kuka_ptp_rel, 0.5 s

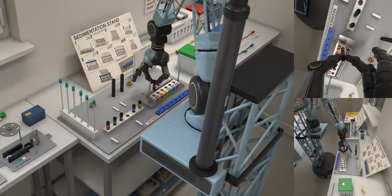R joints 40 29 13 129 -15 24 -33, 487 -239 914, -1 1 -100, 95 31 0, 9, tips 0 -17 175, 30 95 176, 0 16 177, -30 95 176. Torso joints 543. Camera -419 969 1952, 49 -63 -60, -76 -65 6

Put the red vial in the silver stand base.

PTP_REL {A1 -0.86, A2 1.85, A3 -1.02, A4 -0.10, A5 -0.78, A6 -1.80, A7 0.69}
GRIP(0.0)
